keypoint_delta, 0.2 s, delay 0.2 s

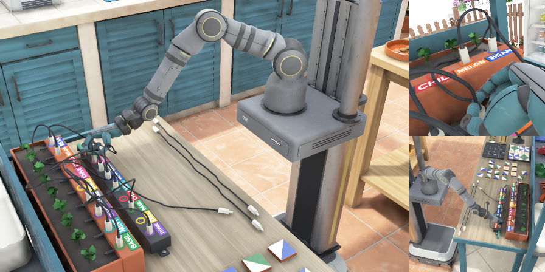R -327 782 1097, -25 55 -79, -96 -2 28, 0, tips 16 32 88, 16 45 90, 5 37 56. Base. Camera 841, 0 54 84, 100 0 0

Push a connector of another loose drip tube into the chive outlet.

R502515500503502501503503501t500508497i502491496m500501497
